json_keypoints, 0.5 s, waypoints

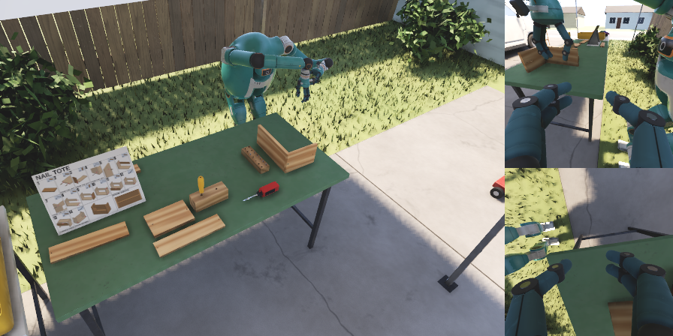R 518 55 200, 0 -1 -100, 100 -8 0, 50, tips 0 -34 145, 12 33 146, -12 33 147. L 360 231 205, 22 -94 -25, -98 -22 -4, 50, tips 0 34 146, 12 -33 147, -12 -33 147. Base. Camera 1958 -1286 1359, -60 42 -68, 53 85 5
{"right": {"points": [517.1, 56.0, 320.0, 482.7, 57.9, 199.8, 552.4, 52.6, 200.1], "thumb": [0.0, -34.0, 145.3], "index": [11.5, 32.9, 146.4], "middle": [-11.5, 33.2, 146.7]}, "left": {"points": [333.8, 344.3, 234.9, 326.2, 223.6, 203.5, 394.4, 238.8, 206.4], "thumb": [0.0, 34.0, 145.6], "index": [11.5, -33.2, 146.8], "middle": [-11.5, -32.9, 147.0]}, "base": [0.0, 0.0, 0.000]}

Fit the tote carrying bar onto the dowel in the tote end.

{"right": {"points": [517.8, 55.7, 319.8, 483.0, 57.4, 199.8, 552.7, 52.6, 199.9], "thumb": [0.0, -34.2, 145.1], "index": [11.5, 33.0, 146.3], "middle": [-11.5, 33.3, 146.6]}, "left": {"points": [335.0, 343.9, 235.1, 325.9, 223.3, 203.7, 394.0, 237.5, 206.4], "thumb": [0.0, 33.8, 145.7], "index": [11.5, -33.9, 147.1], "middle": [-11.5, -33.4, 147.2]}, "base": [3.4, -13.6, -0.001]}
